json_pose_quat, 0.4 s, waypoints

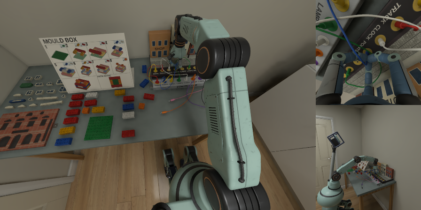R 625 7 55, 0 0 -100, 98 21 0, 1, tips 0 -10 132, 4 2 132, -9 6 133. Base. Camera 49 203 552, 50 -6 -87, -12 -99 0
{"arm": {"position": [0.625, 0.007, 0.055], "rotation": [0.001, 0.630, 0.777, 0.000], "gripper": 0.001, "thumb": [0.000, -0.010, 0.132], "index": [0.004, 0.002, 0.132], "middle": [-0.009, 0.006, 0.133]}, "base": [0.000, 0.000, 0.000]}

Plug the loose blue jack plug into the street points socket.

{"arm": {"position": [0.626, 0.005, 0.056], "rotation": [-0.003, 0.630, 0.777, -0.001], "gripper": 0.008, "thumb": [0.000, 0.002, 0.122], "index": [-0.010, -0.006, 0.116], "middle": [0.009, -0.005, 0.116]}}
